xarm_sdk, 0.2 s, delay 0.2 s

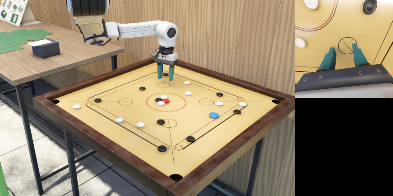R 826 160 47, -1 0 -100, -32 95 0, 46. Base. Camera -151 -767 626, 60 65 -46, 73 -68 0
arm.set_servo_cartesian([826.4, 160.2, 46.7, 179.9, -0.5, -161.3])
arm.set_gripper_position(417)
base.move(0.0, 0.0, 0.0)

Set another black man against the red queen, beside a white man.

arm.set_servo_cartesian([896.8, 222.8, 44.7, 179.9, 0.1, -171.4])
